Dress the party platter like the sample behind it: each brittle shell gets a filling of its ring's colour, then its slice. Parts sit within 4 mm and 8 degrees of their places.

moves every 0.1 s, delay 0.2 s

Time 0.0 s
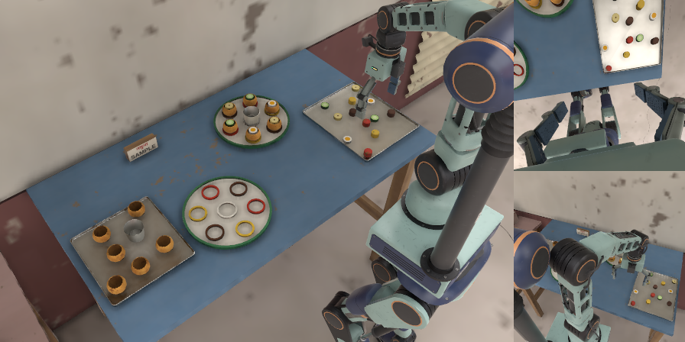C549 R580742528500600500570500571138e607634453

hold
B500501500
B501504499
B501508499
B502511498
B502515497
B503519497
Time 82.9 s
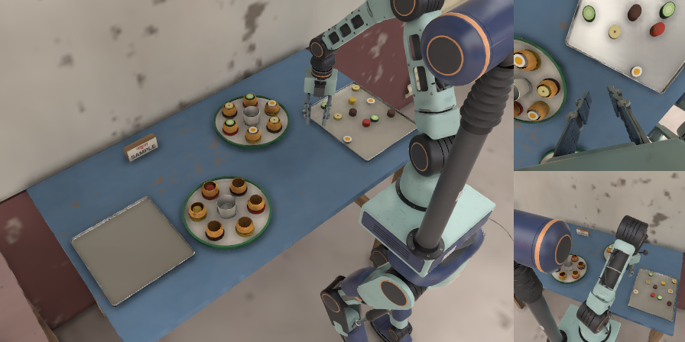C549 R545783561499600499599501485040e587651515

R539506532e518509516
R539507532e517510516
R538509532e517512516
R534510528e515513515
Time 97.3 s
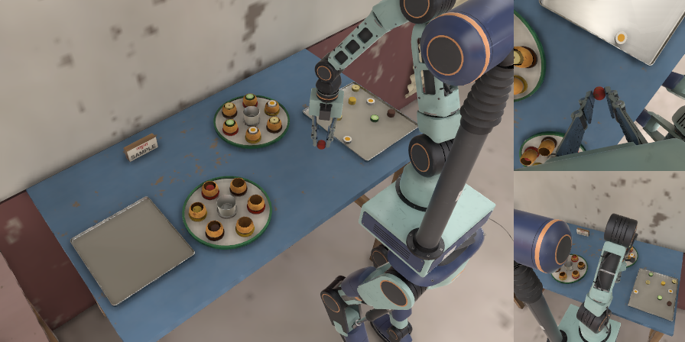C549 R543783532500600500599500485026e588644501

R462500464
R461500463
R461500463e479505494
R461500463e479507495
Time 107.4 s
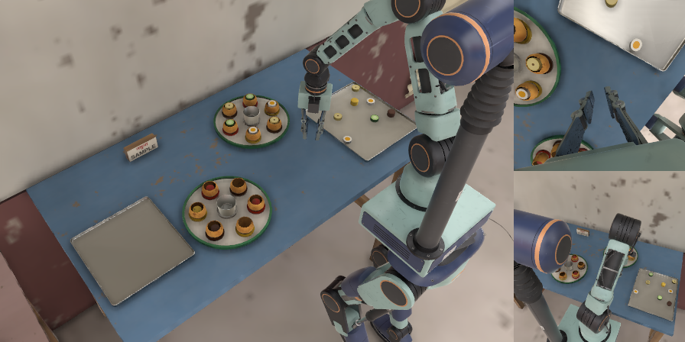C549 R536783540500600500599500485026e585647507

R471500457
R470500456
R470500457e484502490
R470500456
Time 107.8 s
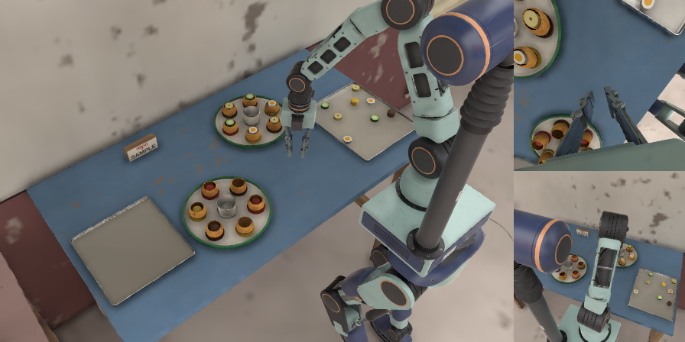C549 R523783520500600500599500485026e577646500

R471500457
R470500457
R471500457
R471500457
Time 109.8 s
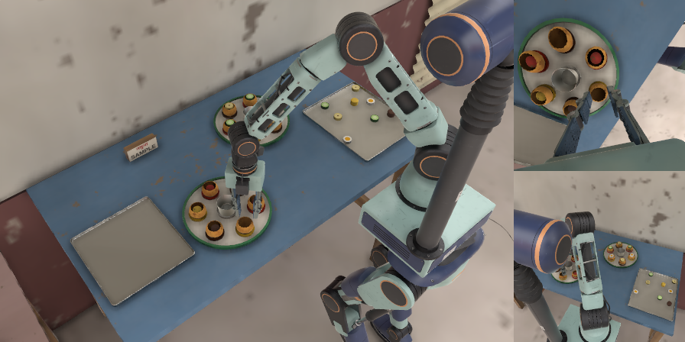C549 R489786468500600500599500485041e550656482

R531500544
R532500546e523491520
R533500546e523492520
R532500545e522494517
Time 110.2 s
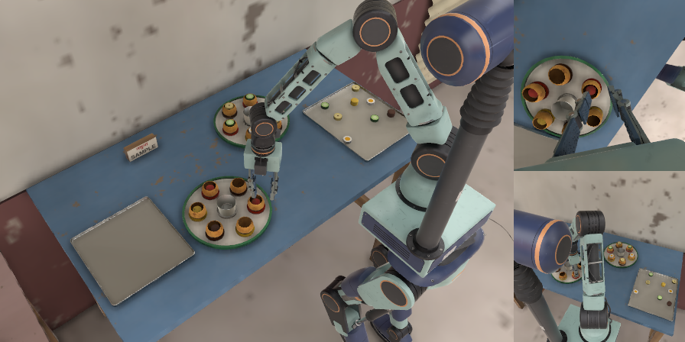C549 R501786486500600500599500485040e559651488

R532500545
R531500545
R532500545
R533500546
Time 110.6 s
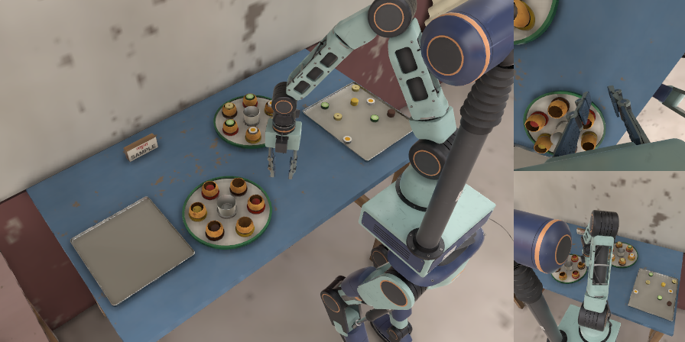C549 R515786507500600499599500485040e569648496

R532500546
R531500545
R531500544
R532500546e520504518
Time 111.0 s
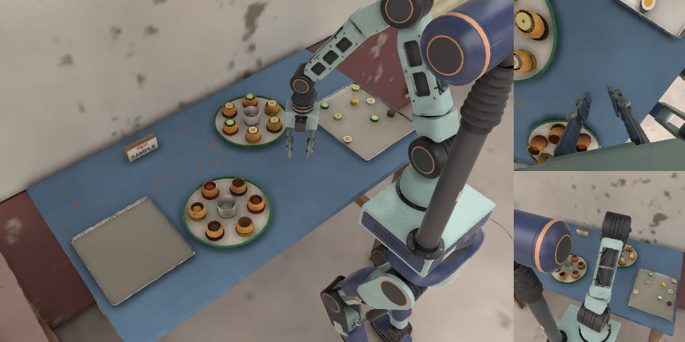C549 R529786527500600499599500485040e578647503

R533500546e521505519
R532500546
R532500545
R531500545
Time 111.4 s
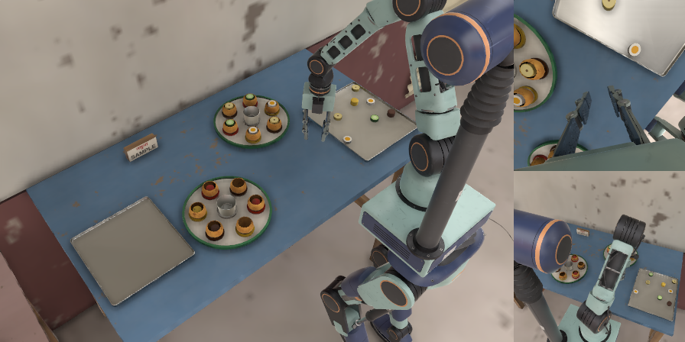C549 R542786547500600499599500485040e586649510

R531500545
R532500545
R532500546
R531500545e519514519
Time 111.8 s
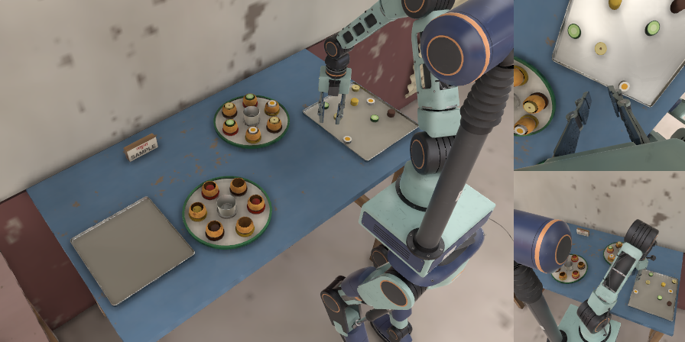C549 R556786567500600499599500485040e594653518

R532500545
R532501545
R531502544
R528507540
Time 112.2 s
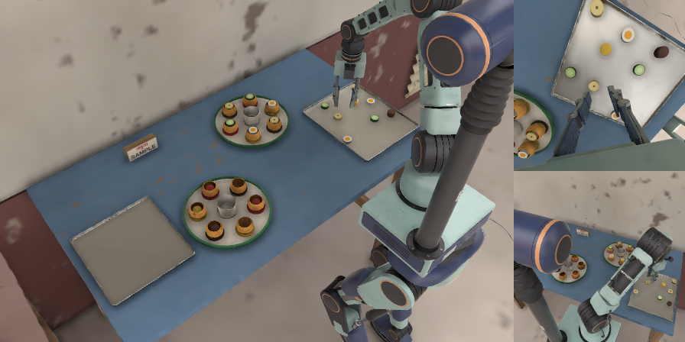C549 R570786587500600499599500485040e602659527

R523513533
R513516520
R506515508
R501509502
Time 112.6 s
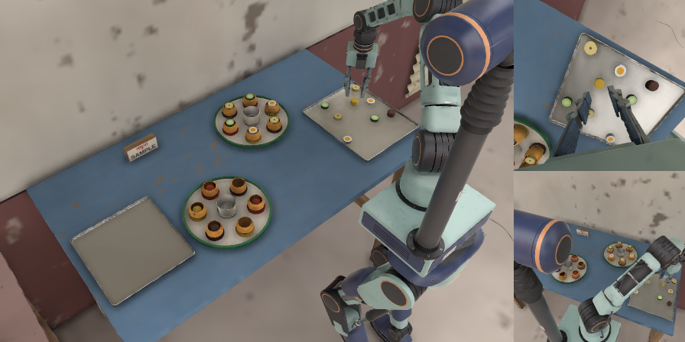C549 R581790603500600499599500485040e607668536

hold
hold
hold
R500505500
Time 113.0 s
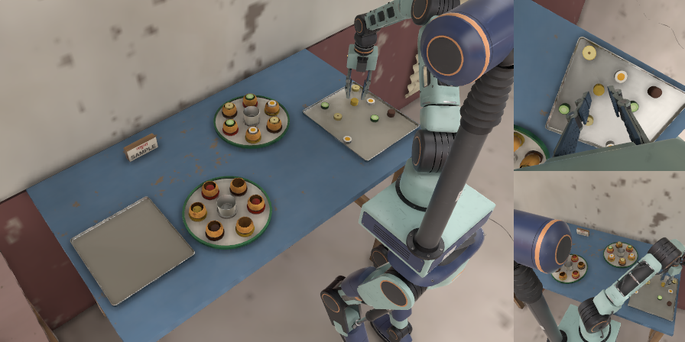C549 R582794604500600500599500485040e607671538

R500511500
R499512501
R499509501
R500506500
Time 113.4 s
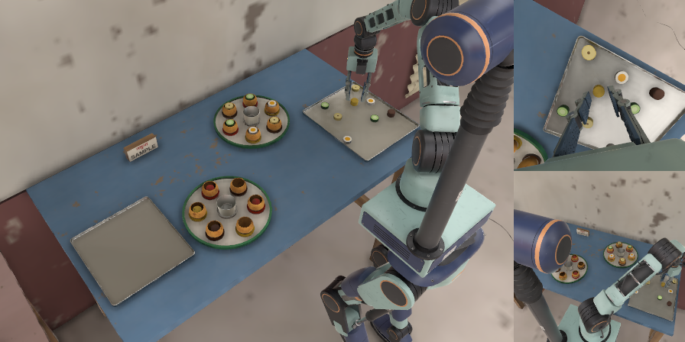C549 R582797604500600500599500485040e607672539

R500503500
R500501500
R500501500500500500486
hold
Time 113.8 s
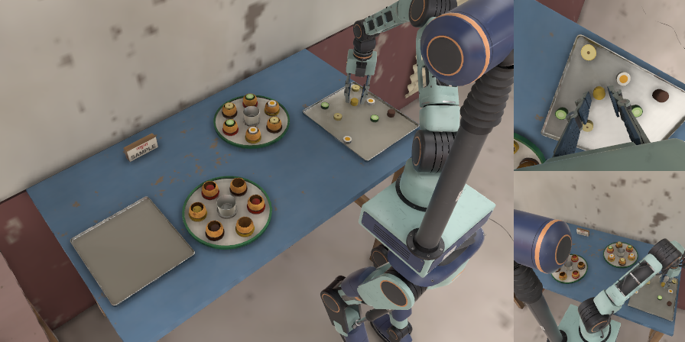C549 R581799605500600500599500485040e606674540

R500500500
hold
R500499500
R500494500
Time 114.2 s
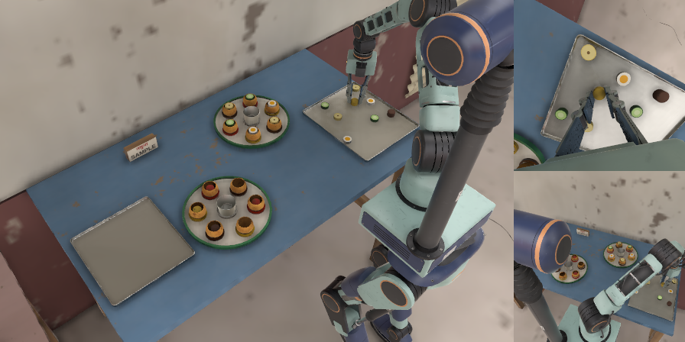C549 R581799605500600500599500485027e606674540

R500488500
R500484500
R500484500
R500490500
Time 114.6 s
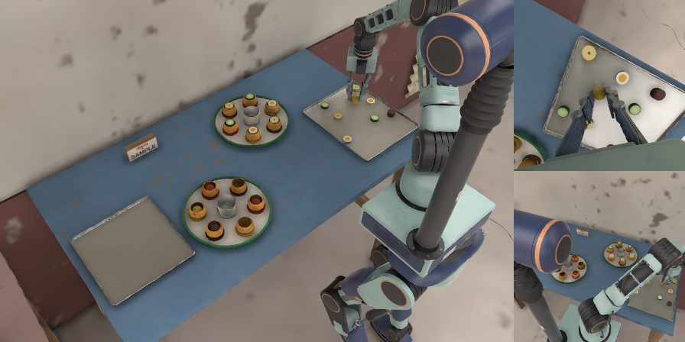C549 R581795605500600500599500485027e606673539

hold
hold
hold
hold
R498493498e504496497
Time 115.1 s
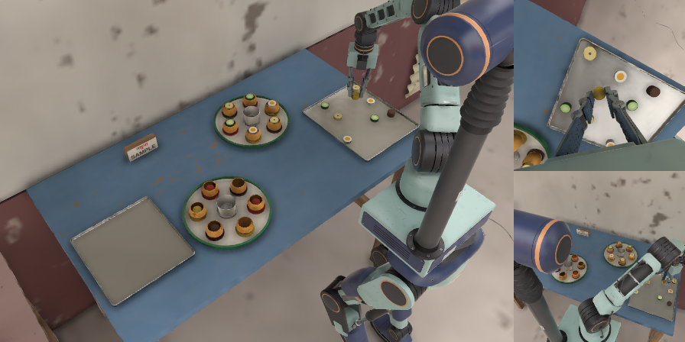C549 R581792605500600500599500485027e607671537

R496485494
R490481484
R481482473
R474487464
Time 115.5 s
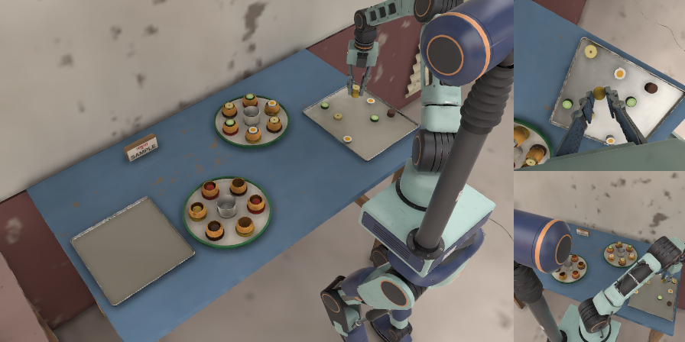C549 R580788603500600500599500485027e607669536

R472494460
R471499458
R470500457
R469500456
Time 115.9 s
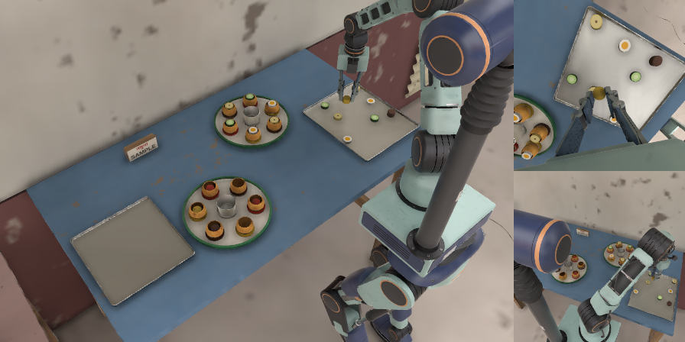C549 R569783587500600500599500485027e603659527

R470500457e488488483
R470500457
R470500457
R469500456
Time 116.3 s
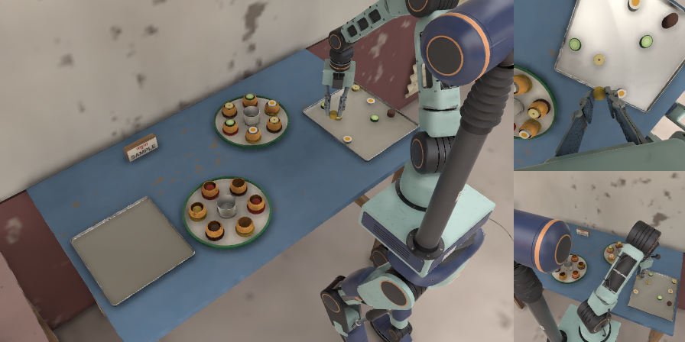C549 R556783568501600501599500485027e596652519

R470500457
R470500458
R470500458
R470500458
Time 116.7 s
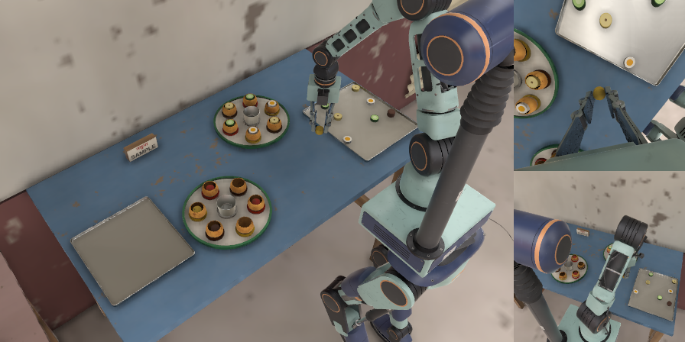C549 R543783548501600500599500485027e589648510

R471500457e487498488
R470500457
R470500457
R470500457
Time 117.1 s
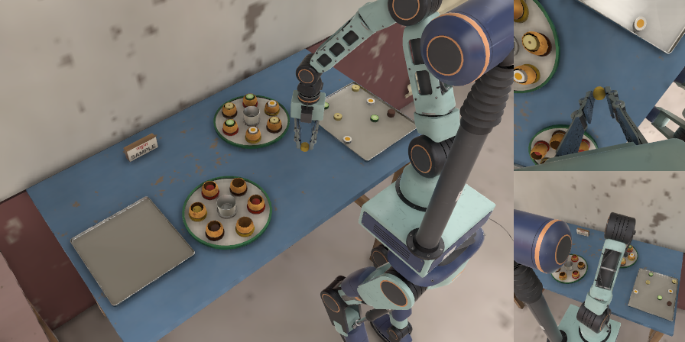C549 R530783529501600500599499485027e582647504

R470500457
R470500458
R470500457
R470500457
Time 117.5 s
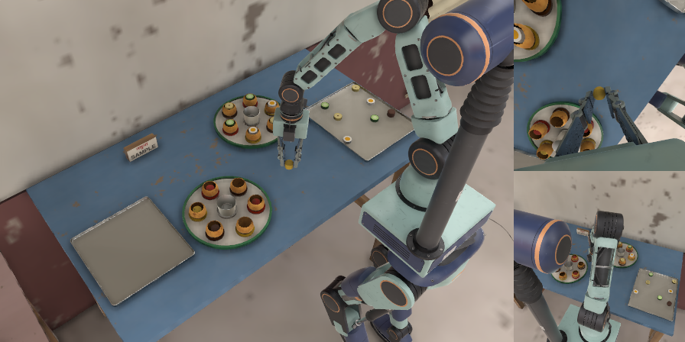C549 R517783510501600500599499485027e574647497

R470500458e481506491
R470500457
R471500458
R470500457
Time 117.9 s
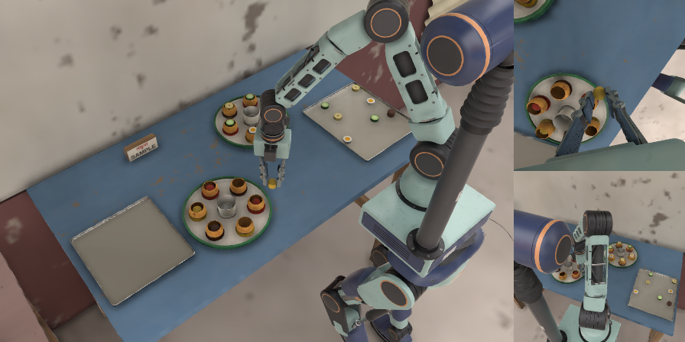C549 R504783491501600500599499485027e565649492

R470500458
R473502462
R477504467
R485507478
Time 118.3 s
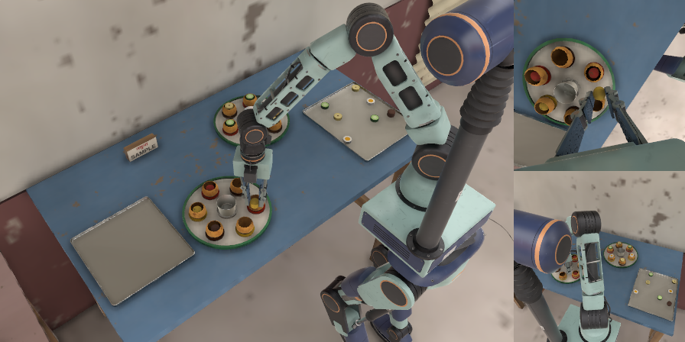C549 R492783472501600500599499485027e555652485

R493509489
R498507497
hold
hold
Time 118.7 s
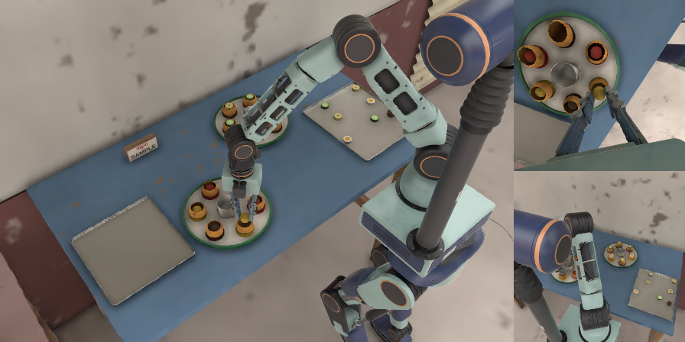C549 R486787464501600500599499485027e548657481

hold
R499506500
R499511500
R499512500
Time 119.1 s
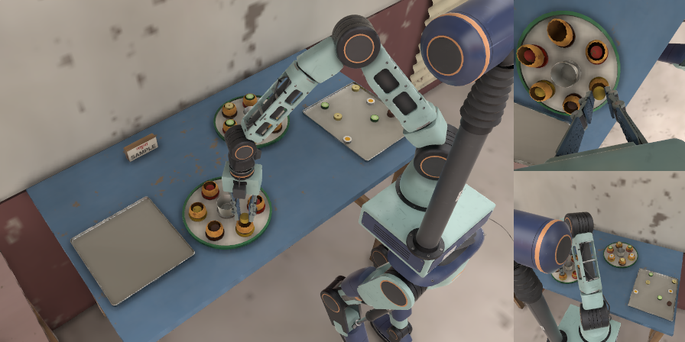C549 R486787464500600500599500485027e548657481

R500510500
R500506500
R500504500
hold
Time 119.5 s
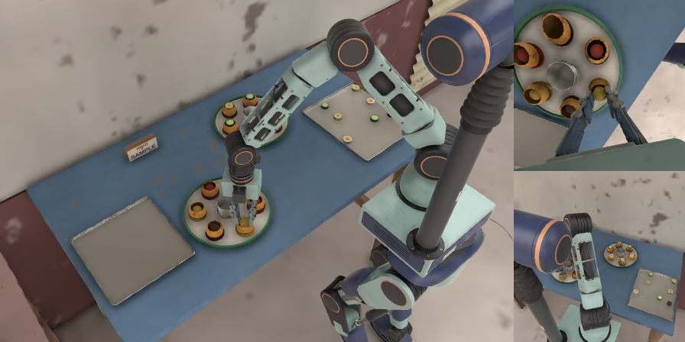C549 R486792464501600500599499485027e546659481

R500501501500500500503
hold
R501499501
R502493501e505496505
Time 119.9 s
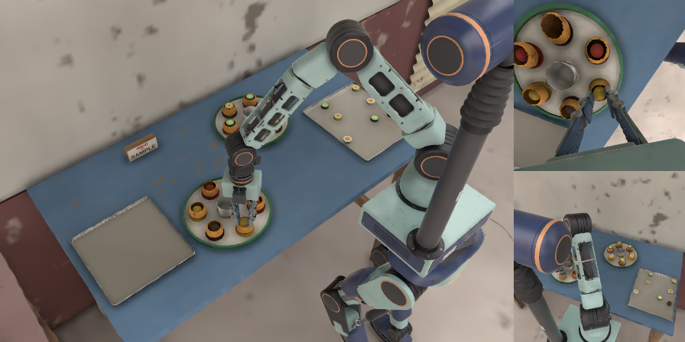C549 R486792464500600500599500485029e545660481

R504486503e510492506
R514485514
R526489525500500500510
R535494534
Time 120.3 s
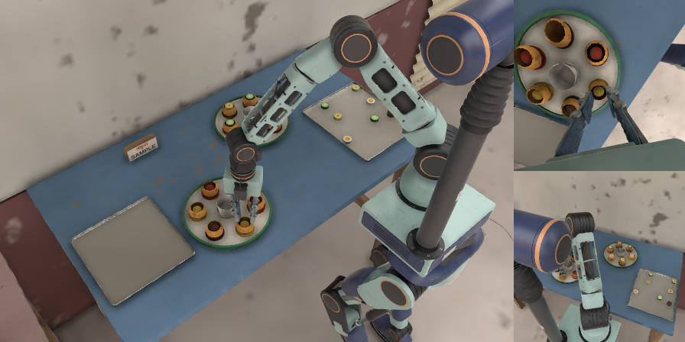C549 R487788466500600500599500485030e547658482

R538498537
R539500538
R540500538
R540500538
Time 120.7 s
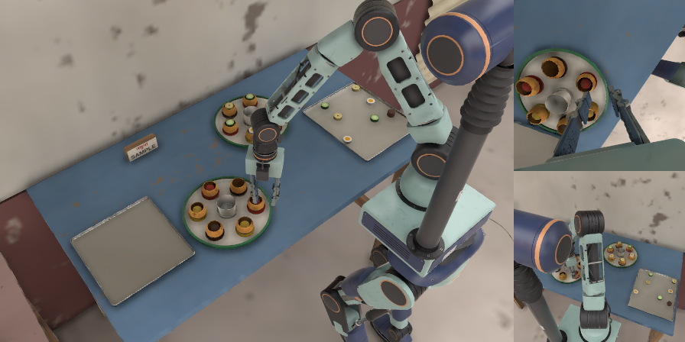C549 R502786481500600500599500485040e559651487

R540500538
R540500539e527493512
R539500538e526494512
R540500539
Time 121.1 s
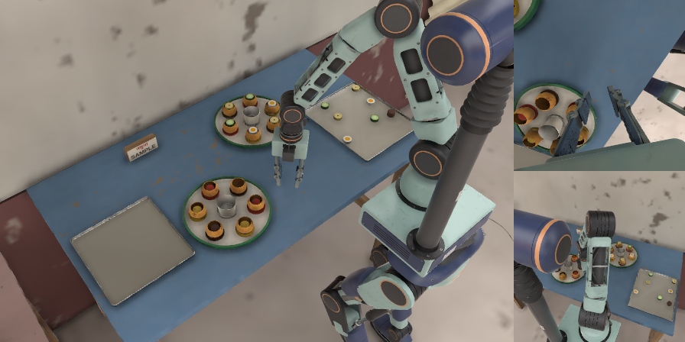C549 R520786498500600500599500485040e571646491

R539500538
R540500539
R540500538
R540500537
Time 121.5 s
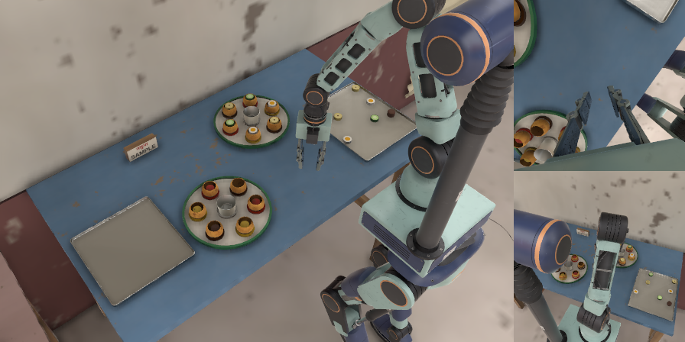C549 R537786515500600500599500485040e582643496

R540499538
R540499539
R540500539e521503513
R539500538e521504514
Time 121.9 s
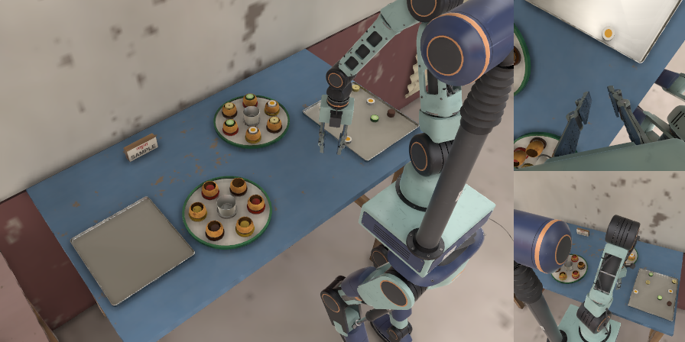C549 R554786532500600499599500485040e591643500

R540500538
R539500538
R539500537
R540500539
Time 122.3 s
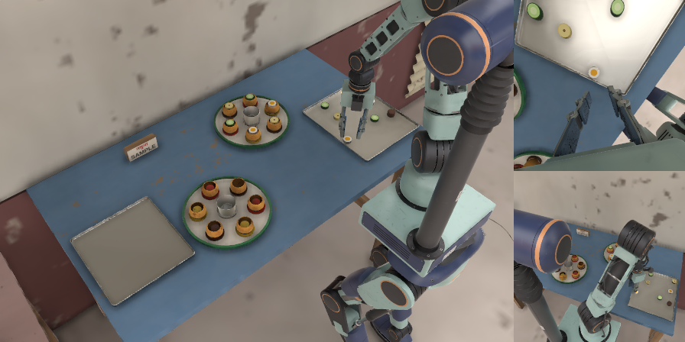C549 R572786549500600499599500485040e601644506

R540500539
R540500538
R540500537e522512516
R539501538e522514516
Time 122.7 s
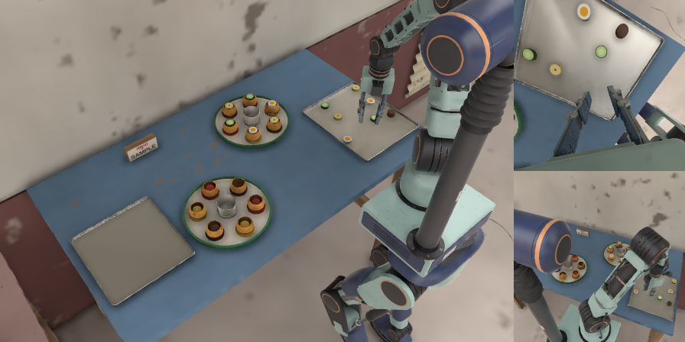C549 R589786566500600499599500485040e609648513

R538503537e519516517
R534507533e517517518
R529512528
R517516516
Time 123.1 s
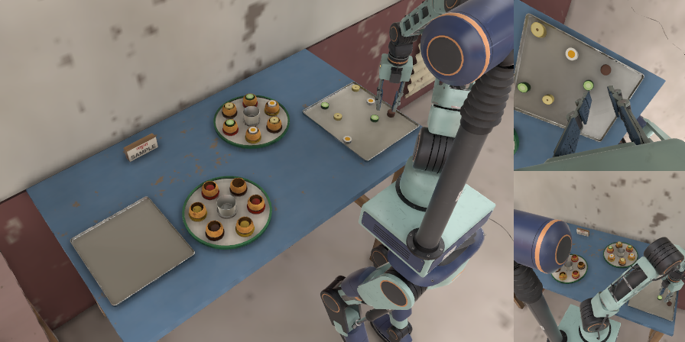C549 R606787582500600499599500485040e619654520

R506515507
R501509502
hold
hold
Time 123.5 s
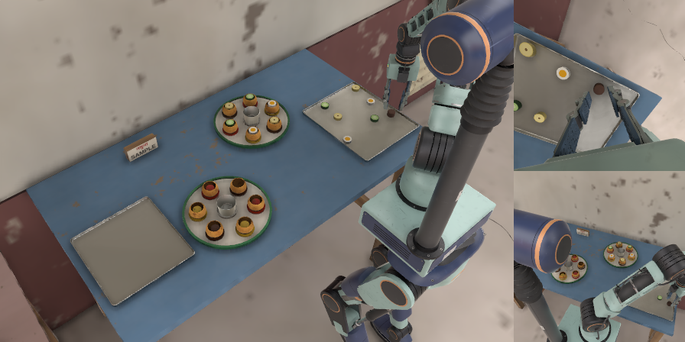C549 R612793589500600499599500485040e623661527

hold
R500506500
R500511501
R499512501
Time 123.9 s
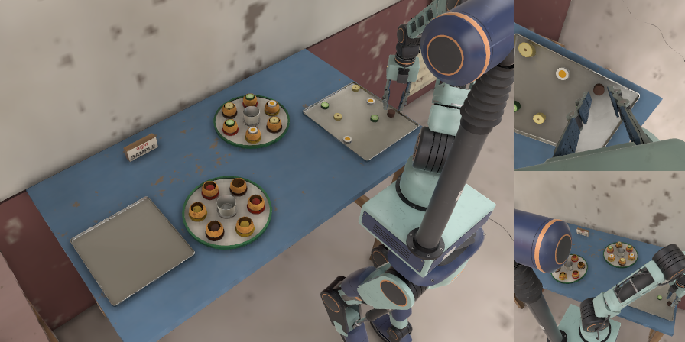C549 R612793589500600500599500485040e623661527

R499509501
R500506500
R500504500
hold
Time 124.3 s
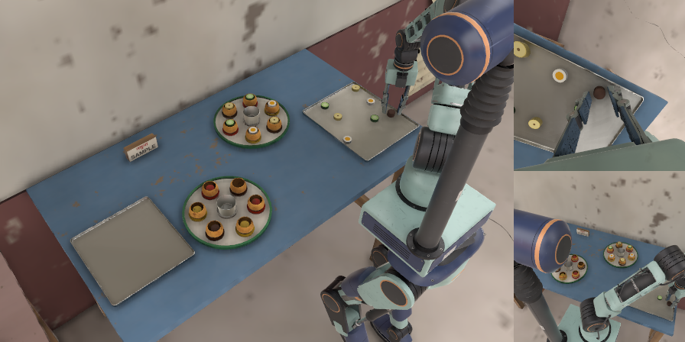C549 R612798589500600500599500485040e623664530

hold
R500500500500500500486
hold
hold
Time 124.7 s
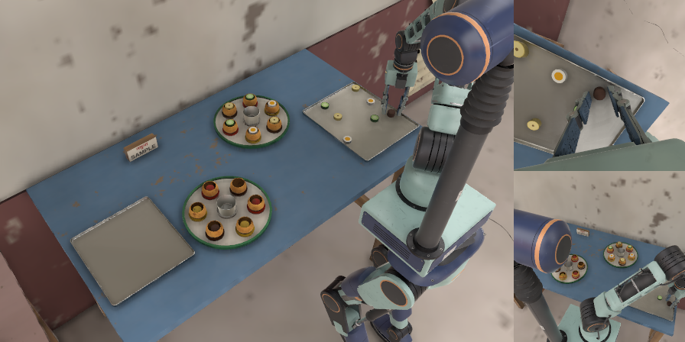C549 R612799589500600500599500485040e623664530

hold
R500498500
R500492500
R499483499
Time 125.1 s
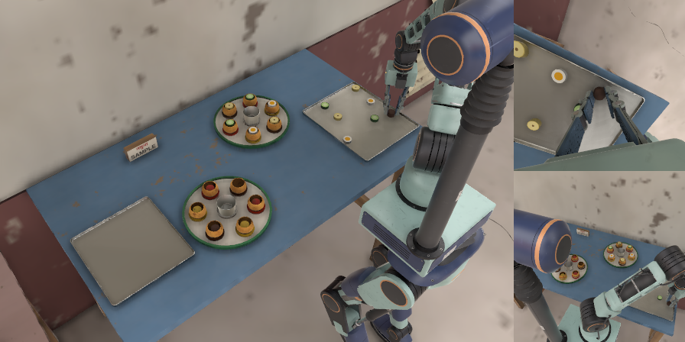C549 R612799589500600500599500485026e623664530

R492473494
R483468489
R470472482
R461481475
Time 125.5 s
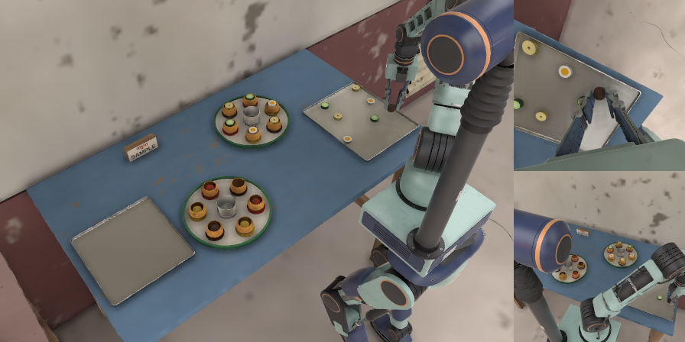C549 R610790587500600500599500485026e622660526

R457491472e482486484
R455498471e482490488
R454501471e480492490
R453500470e479492490
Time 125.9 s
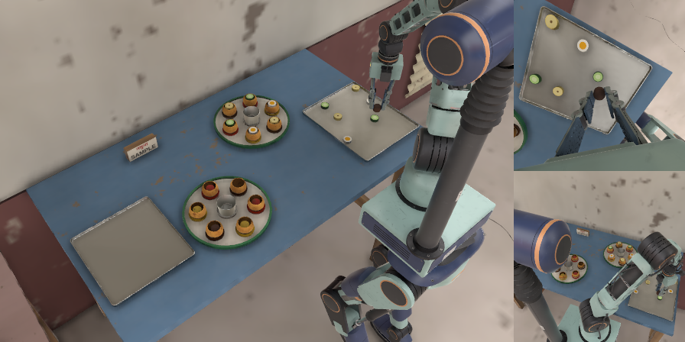C549 R593783576500600500599500485026e614651517

R454500470
R454500471
R454500471
R454500471
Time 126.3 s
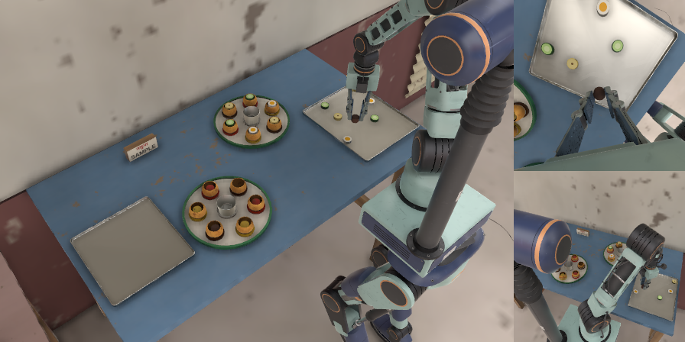C549 R573783563501600500599499485026e604648513

R455500471
R454500471
R455500471
R454500470e480502496
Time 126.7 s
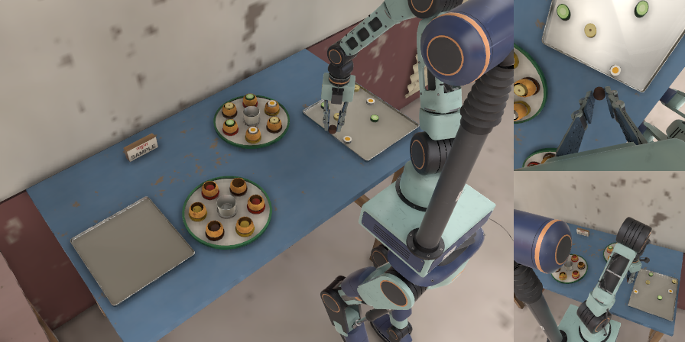C549 R553783550501600500599499485026e594647509

R454500470e480503497
R455500471e478504497
R454500471e476505496
R454500471e475507496
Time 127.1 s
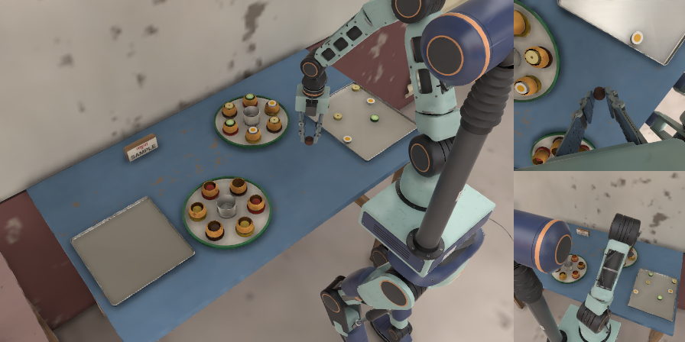C549 R533783537501600500599499485026e585647507

R454500470e475508495
R455500471e474509495
R455500471e474510495
R454500471
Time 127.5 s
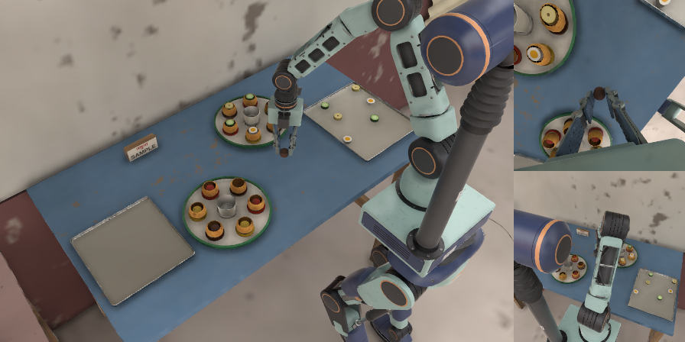C549 R513783523501600500599499485026e573650505

R455500471
R456500472
R460502474
R465504478
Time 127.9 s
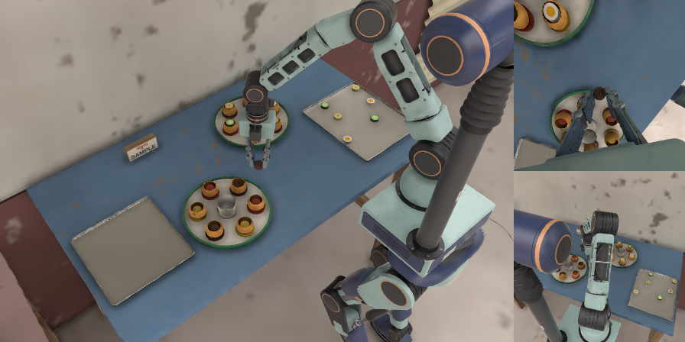C549 R493783510501600500599499485026e561655502

R477507485
R488509492
R496506498
hold
